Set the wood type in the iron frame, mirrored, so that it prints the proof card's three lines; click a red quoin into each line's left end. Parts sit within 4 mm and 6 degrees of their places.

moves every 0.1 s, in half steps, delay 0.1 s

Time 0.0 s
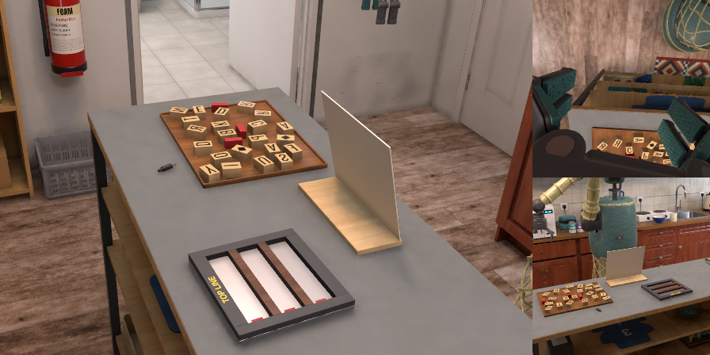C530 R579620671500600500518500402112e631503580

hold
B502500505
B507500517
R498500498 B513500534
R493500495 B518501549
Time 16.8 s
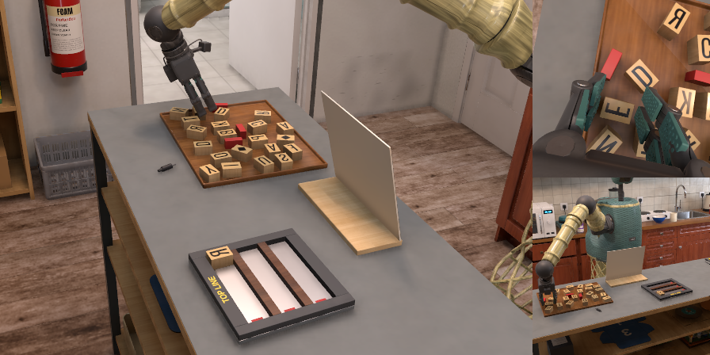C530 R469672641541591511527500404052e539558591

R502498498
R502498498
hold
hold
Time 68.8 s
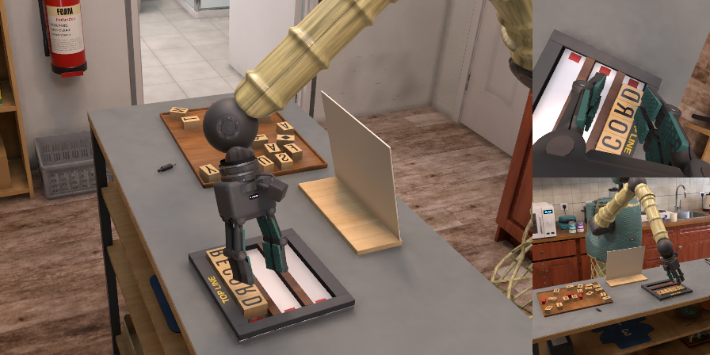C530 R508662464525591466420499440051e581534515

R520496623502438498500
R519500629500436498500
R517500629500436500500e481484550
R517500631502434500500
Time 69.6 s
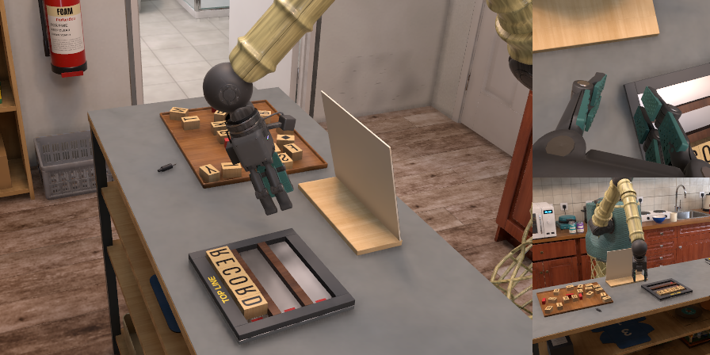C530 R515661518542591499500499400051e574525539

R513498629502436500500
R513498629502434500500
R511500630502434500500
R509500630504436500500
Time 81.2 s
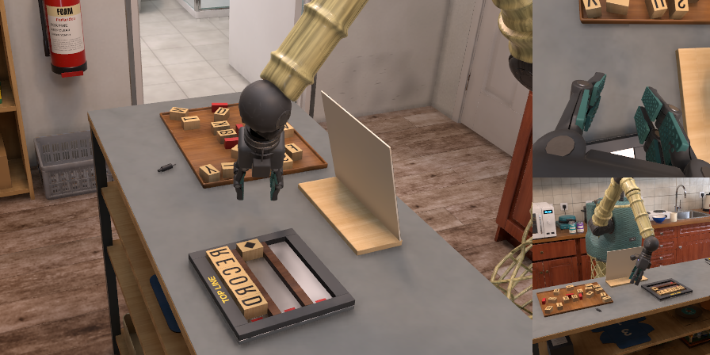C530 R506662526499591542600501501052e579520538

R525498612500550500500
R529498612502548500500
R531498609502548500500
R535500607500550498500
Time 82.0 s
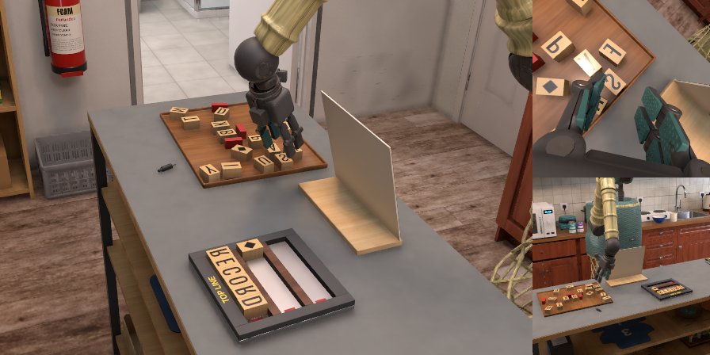C530 R519662575528591531574500433052e576514563

R534512579500538500500
R524516556502526500500
R513514533502516500500
R505508514
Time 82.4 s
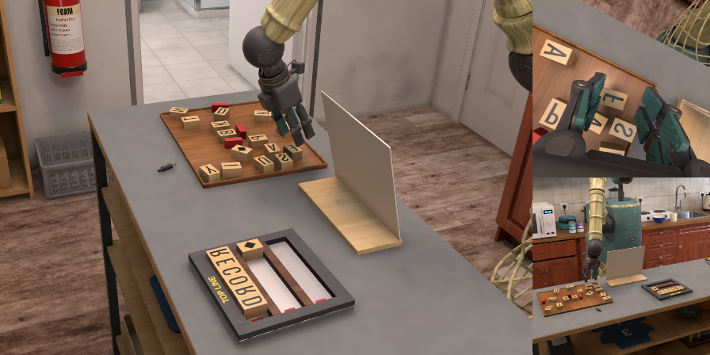C530 R526665592536591522552500415052e574514574

hold
hold
hold
hold
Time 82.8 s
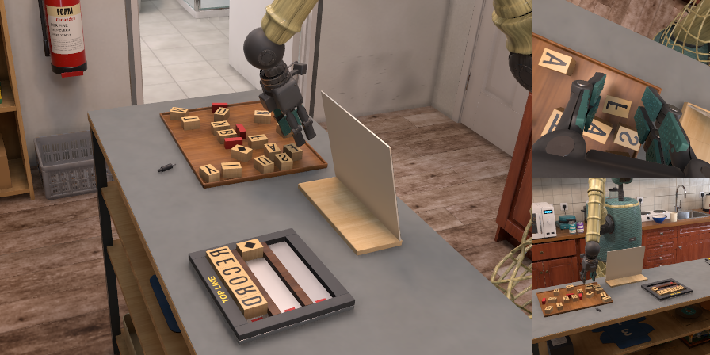C530 R527666594536591521549500413052e574514575

hold
R502498498
hold
hold
hold
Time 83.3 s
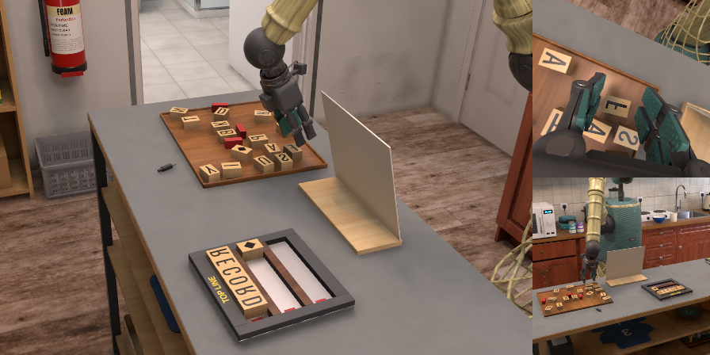C530 R527666593536591521550501413052e574514575

R500510498
R500522498500502500500
R500526500
R500522500
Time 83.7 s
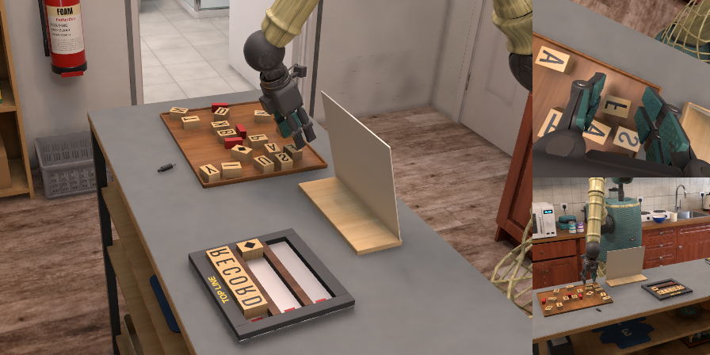C530 R527668593536591521549501413052e572515574

R500516500
R502510500
R502506500
hold
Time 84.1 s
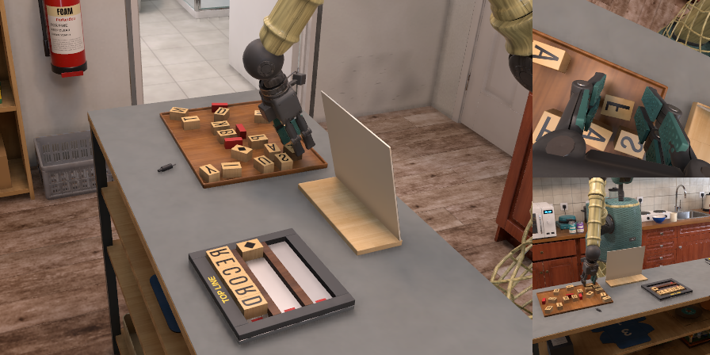C530 R527672593536591521549501413052e570518574

hold
R500498498500500500479
hold
R500500500
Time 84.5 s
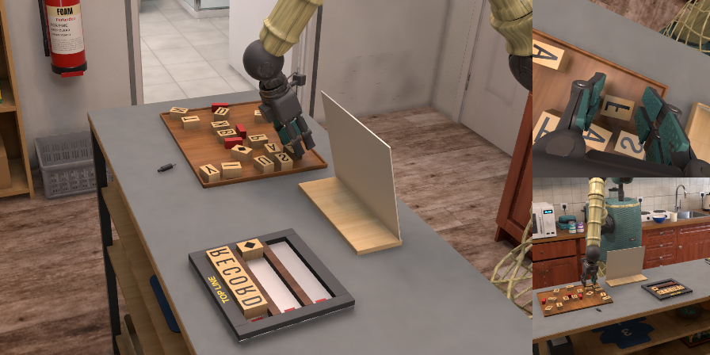C530 R527672593536591521549500413048e569518574

hold
hold
hold
R502482500
R502462498
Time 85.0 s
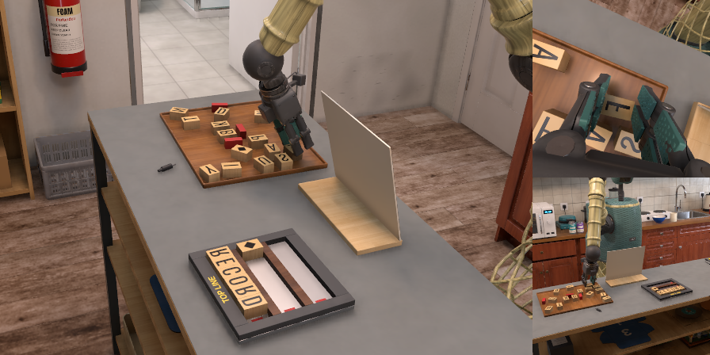C530 R527672593537591521549500413041e569518574

R496450484500494500500
R491450467500486500500
R480460442502474500500
R472474418504464502500
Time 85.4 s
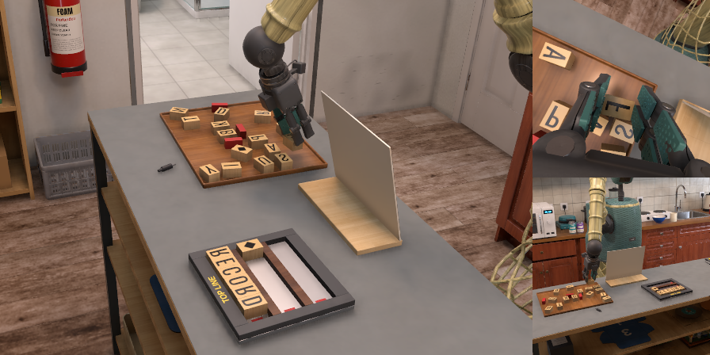C530 R526663590535591523553500415041e575513573

R468488399504458502500
R467496389502452504500
R467500385500450504500
R471500384500450504500
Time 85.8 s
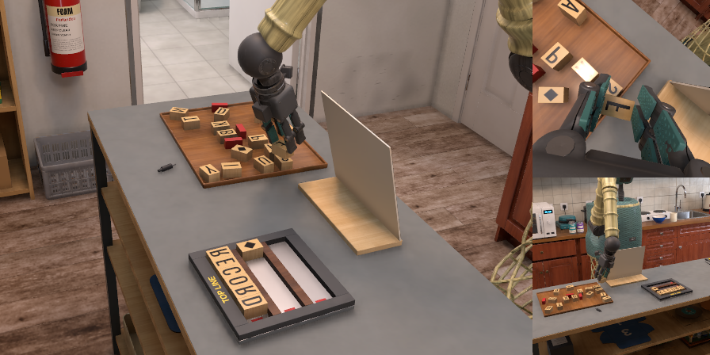C530 R519659569525590535576504436041e579513558

R472498384500452504500
R474500382500452504500
R476500382500450504500
R480500381501450506500
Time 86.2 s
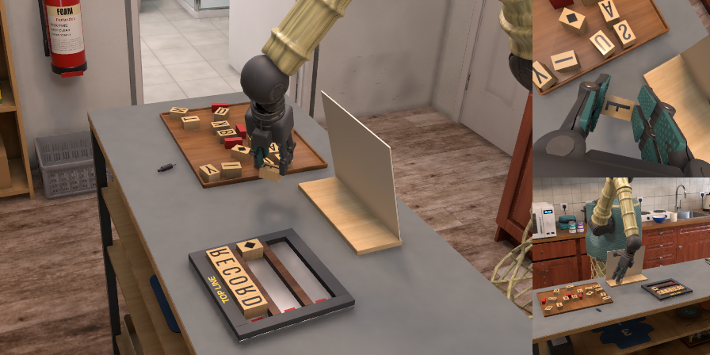C530 R512659544509590542595506468041e582516543

R484500381499450506500
R486500379498450504500
R488500379498452504500
R490504380498452504500
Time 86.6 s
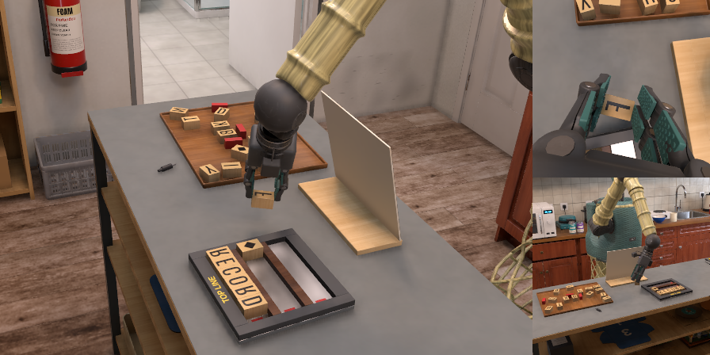C530 R508660518490590543599509505041e586519530

R493508390498456504500
R495512406496462504500
R496514434496472502500
R498514460498482502500
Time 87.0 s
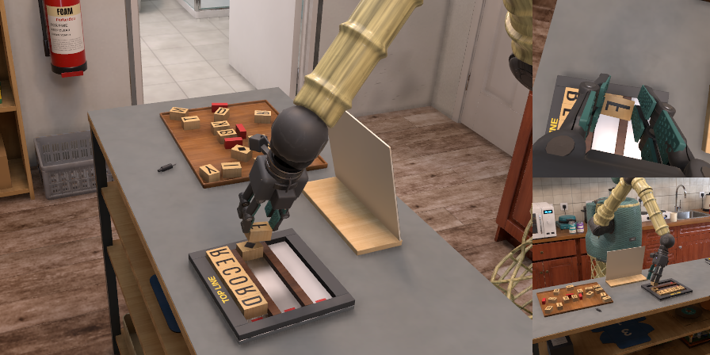C530 R507661494474590536592512537041e589522521

R498508484
R500502496
hold
hold
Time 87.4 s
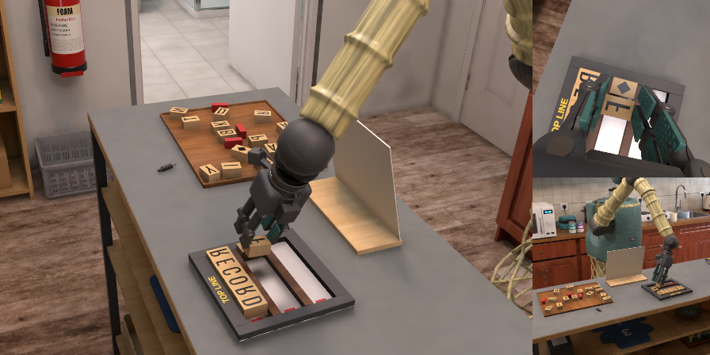C530 R506663488471590533589513544041e589524518

hold
hold
R500500502
hold
hold
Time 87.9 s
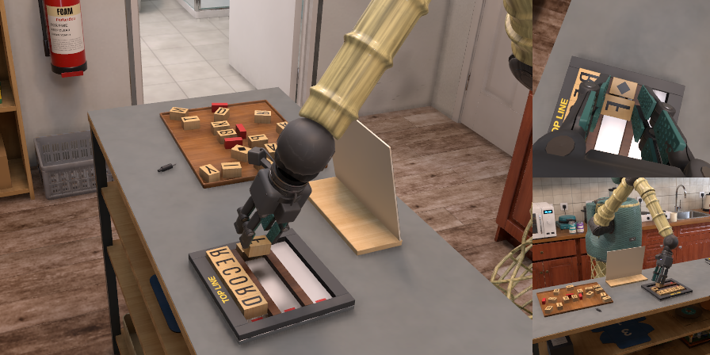C530 R506663488471590533589513544041e589524518

hold
R500502500
R500506500
R500510500
R502510500
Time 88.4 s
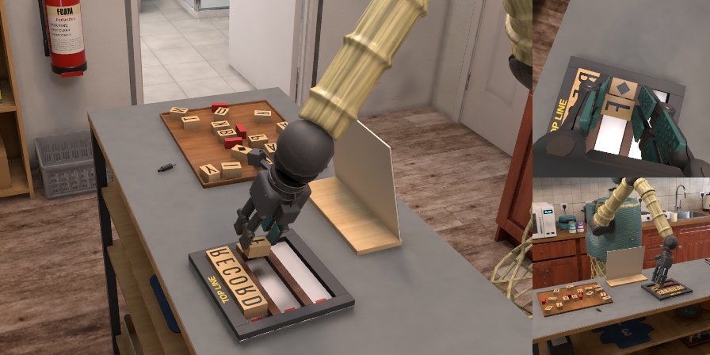C530 R506664488471590533589513544041e589524518

R502510500
R502510500
R500510500
R502510500
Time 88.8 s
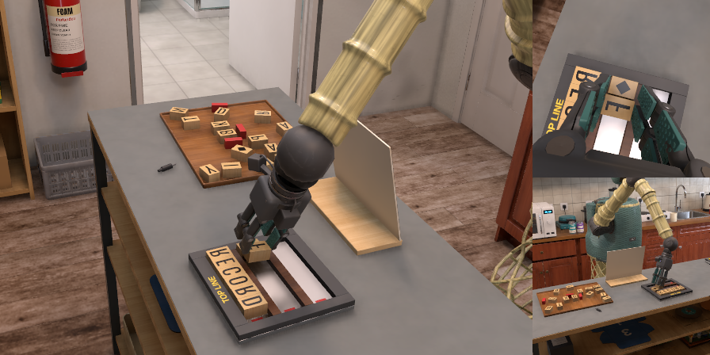C530 R506667488471590533589513544041e588526517

R504508500
R506504501
R502502502501500494500
R498506500505500487500
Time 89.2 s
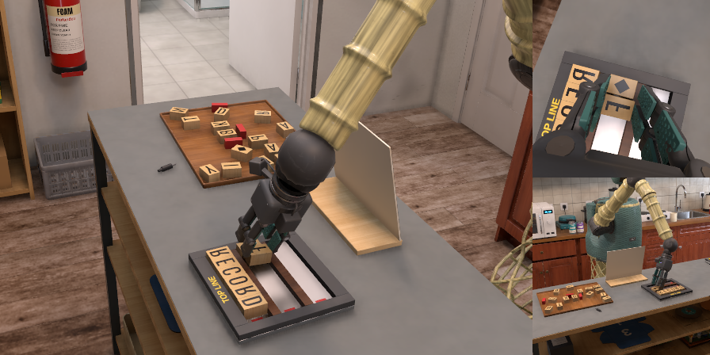C530 R507668489471590533589513544041e588526516

R496510500507500485500
R496510500507500487500
R496508500505500491500
R496508502
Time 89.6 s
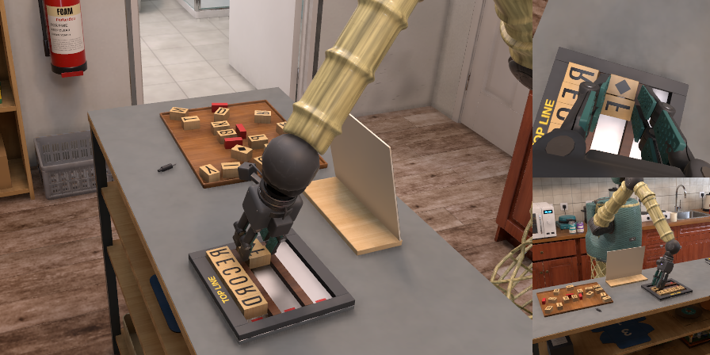C530 R506670488480591538590501544041e582530519

R498506502500498500510
R500500500500500500504
R500500500500500500500
hold
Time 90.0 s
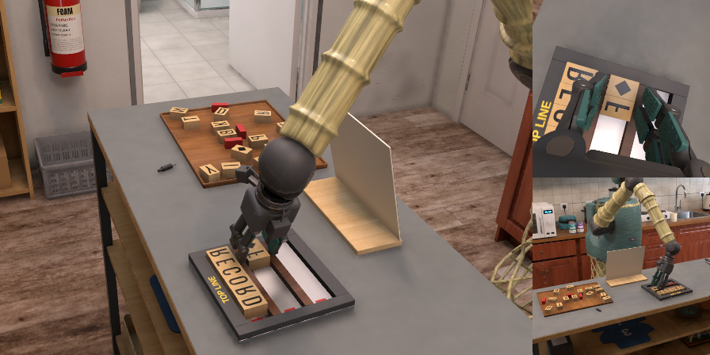C530 R505671489481591538590500544046e580531519

hold
hold
R500498498
hold
hold
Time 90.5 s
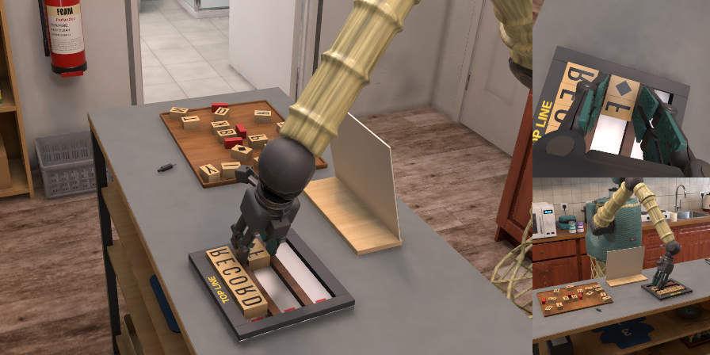C530 R505671489481591538590501544045e580531519

hold
R500486500
R500472504
R504462516500508500500
R505462534500516500503
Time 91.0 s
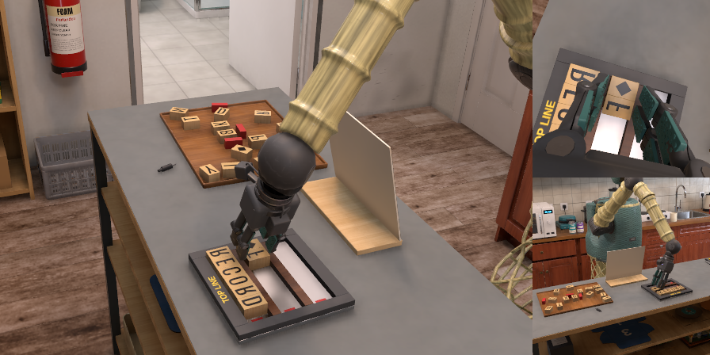C530 R505668489481591538590501544045e581529521

R506472562500528500500
R509482588500540500500
R509492608500550500500
R510496618500554498500
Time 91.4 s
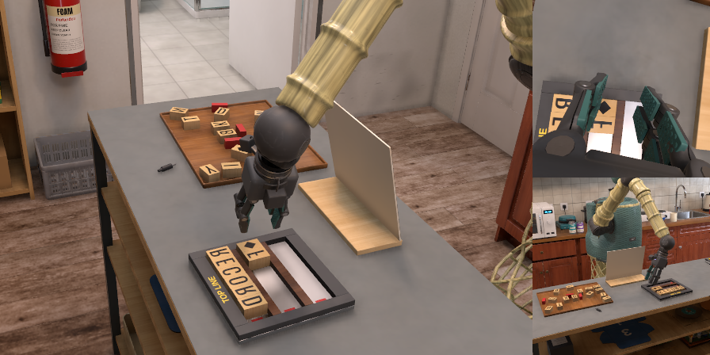C530 R507662501488591541597501525048e582524527

R512498619502556498500
R512500619502556500500
R512500619502556500500
R512498617500556500500
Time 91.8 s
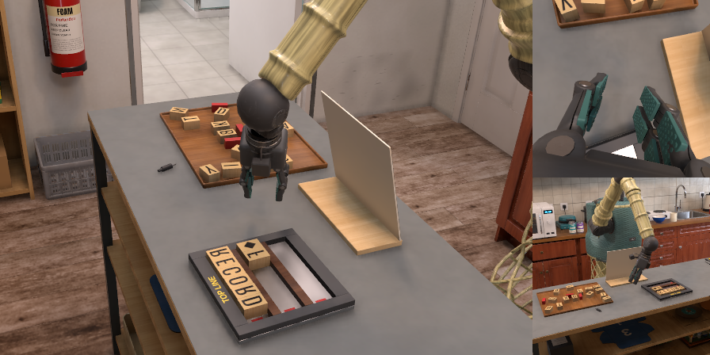C530 R509662527506591542599501484048e579520538

R512500617500556498500
R512500617502556498500
R511500615502556500500
R509498614500554500500
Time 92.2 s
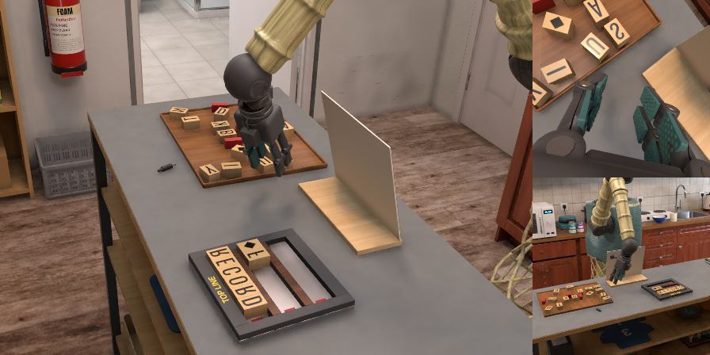C530 R512662553523591535583500445048e575518552

R509500614500554500500
R509506614502554500500
R508510602502550500500
R506512584502542500500
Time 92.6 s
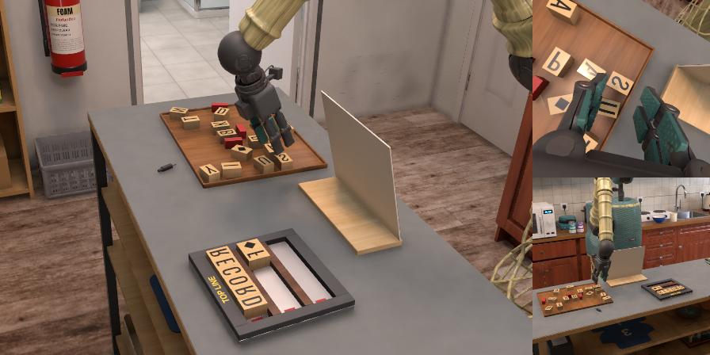C530 R514662578535591522554500416048e571518567

R504514560502530500500
R504514536500518500500
R501508514500508500500
R500502504
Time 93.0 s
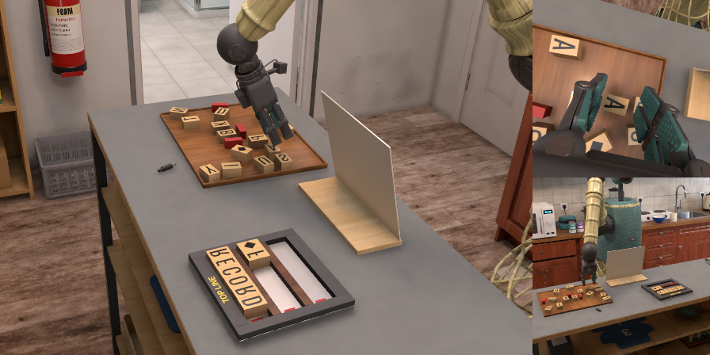C530 R515665592540591513532500405048e567520577

hold
hold
R508506499500500500465
R514512501
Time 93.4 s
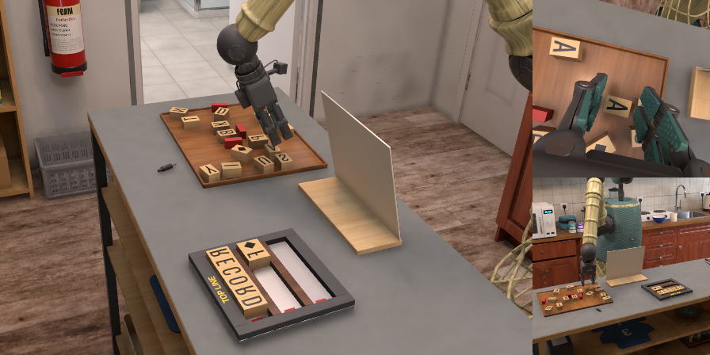C530 R515666593540591513531500405048e567520577

R512514499
R504514500
R500514500
R500512500
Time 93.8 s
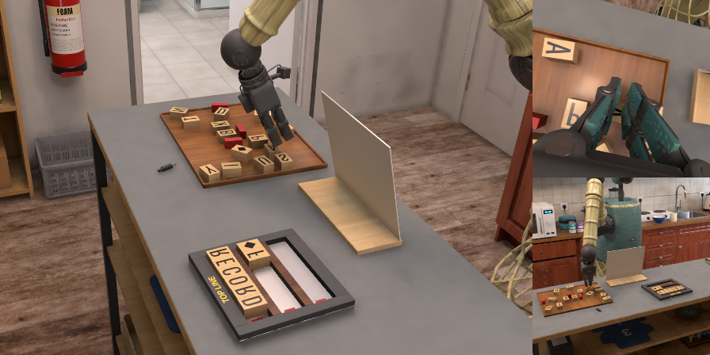C530 R517669593540591513531500405013e566521577

R499508506
R499500510
R499492508
R498482502500500500532
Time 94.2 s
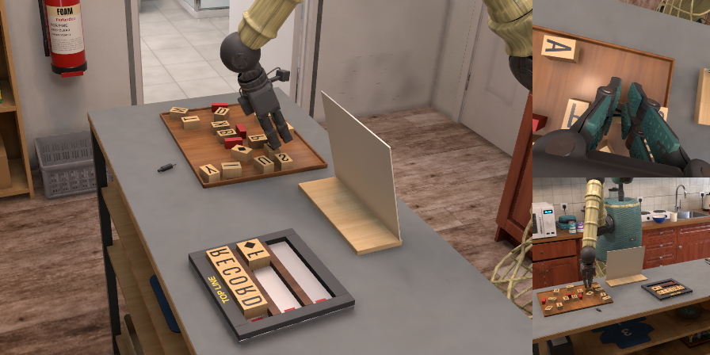C530 R517670594540591513531500405013e565522578

R494474497
R491476493
R493486495
hold
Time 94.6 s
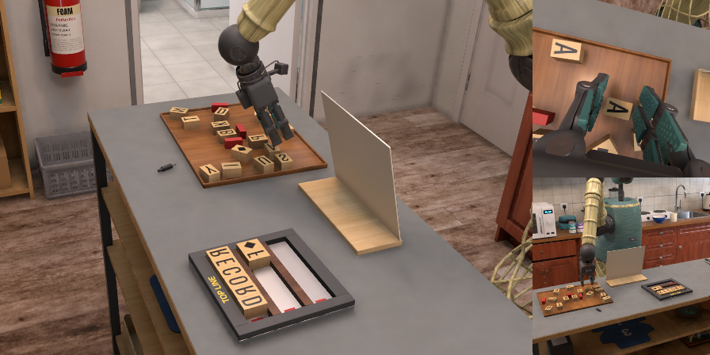C530 R515666594540591513531500405045e567520578

R500500500
hold
hold
hold
R514506503500500500468
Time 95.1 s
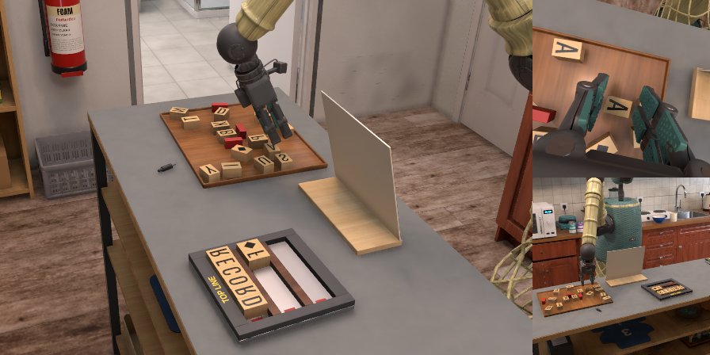C530 R515665594540591513531500405045e567520578

R528512503
R522514502
R508514499
R500516498
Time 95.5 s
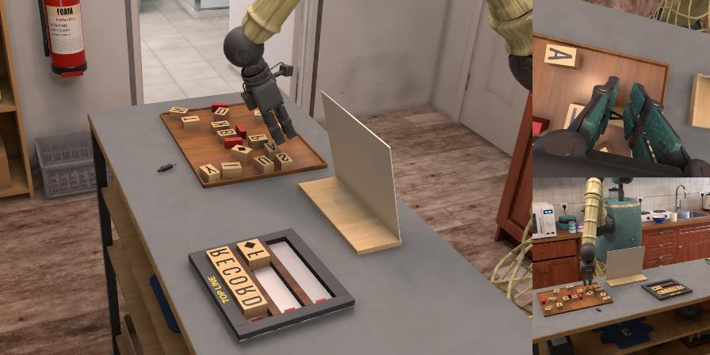C530 R519668594540591513531500405012e567519578

R500514500
R496506500
R492502499
R488502497
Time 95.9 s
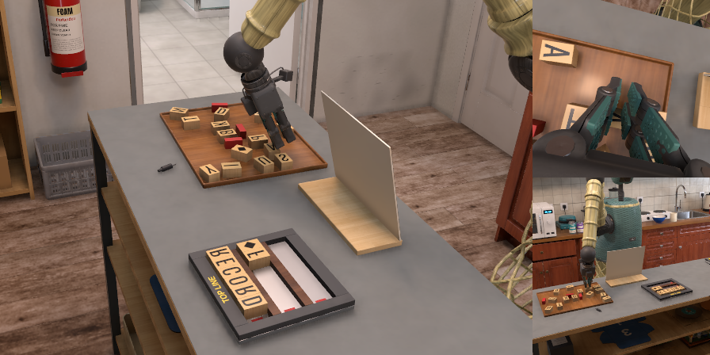C530 R518670594540591513531500405013e566521578

R488500497
R492492499
R496480498500500500532
R489474495
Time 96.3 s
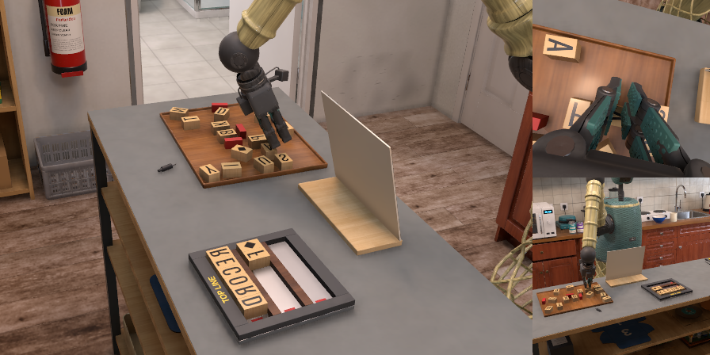C530 R516670594540591513531500405013e565522577

R481478494
R485488495
hold
hold
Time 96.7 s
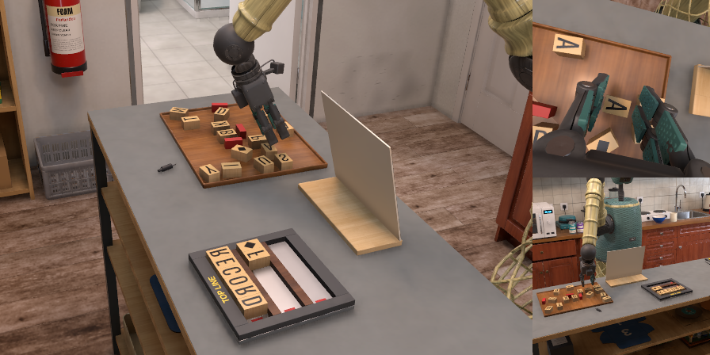C530 R513666593540591513531500405045e566521577

hold
hold
hold
R500502500
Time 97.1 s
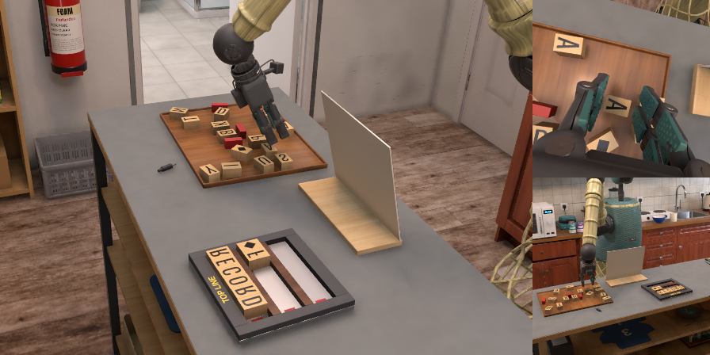C530 R513666593540591513531500405045e566521577

R502506498
R502510498
R502510500
R502510500
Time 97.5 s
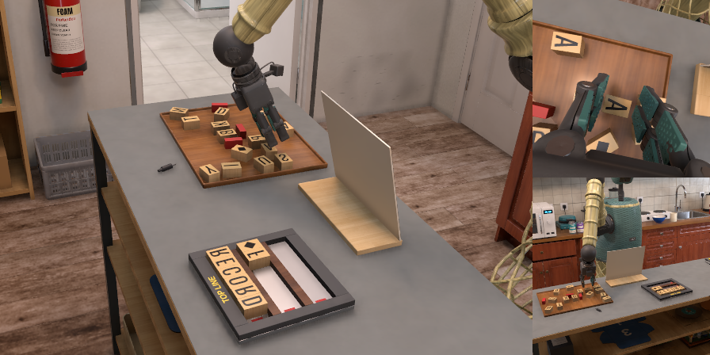C530 R513667593540591513531500405045e565521577

R502510500
R502510498
R500510498
R500510500
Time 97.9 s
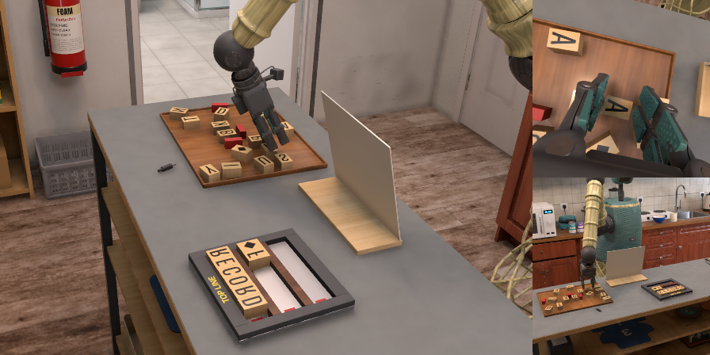C530 R513670593540591513531500405045e564523577

R502510500
R502510500
R500506498
R500502498
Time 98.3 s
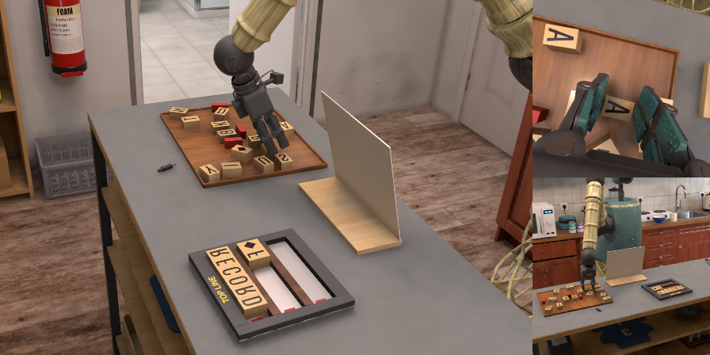C530 R513672593540591513531500405045e563524577

hold
R502500500500500500486
hold
hold
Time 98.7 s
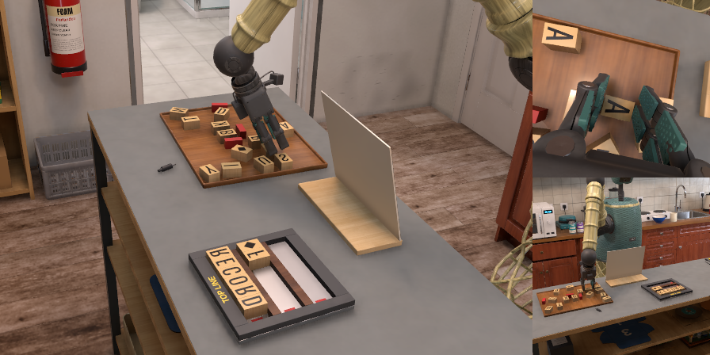C530 R513672593540591513531500405041e563524577

hold
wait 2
R500480498
R502462496500502500500
R502450482500506500500
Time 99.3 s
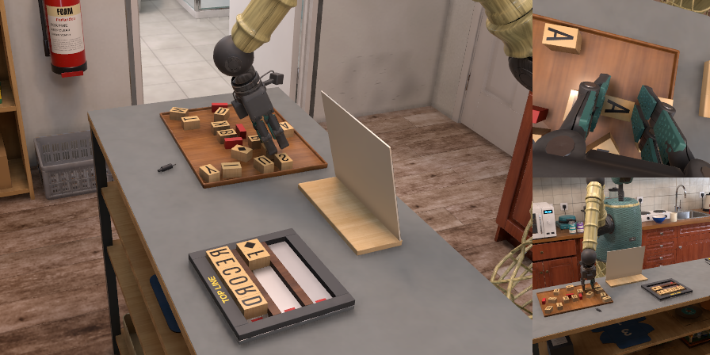C530 R513671593540591513531500405041e563524577

R502450464500512500500
R499462434498522500500
R501474407498534498500
R501486387496542498500
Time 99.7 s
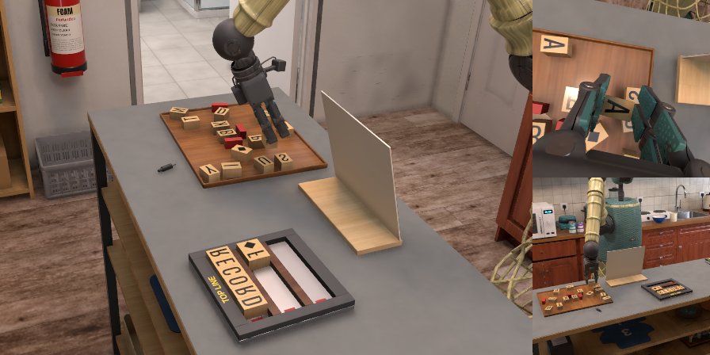C530 R513661585541591508521499402041e569518574

R502496373496546500500
R501500369494546501500
R501500369494546501500
R499500369494548501500
